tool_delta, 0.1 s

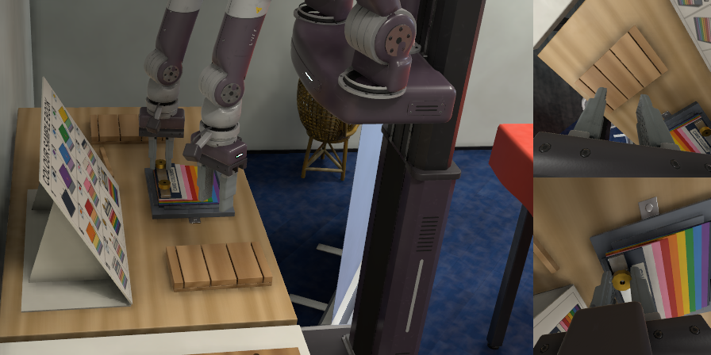R -152 940 1716, 0 100 0, 100 0 8, 23. L -21 828 1392, 1 100 0, -77 1 63, 40. Base. Camera 996, 4 49 87, 100 -9 0

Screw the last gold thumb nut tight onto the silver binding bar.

R502501500501500552490 L500500500 B500500500
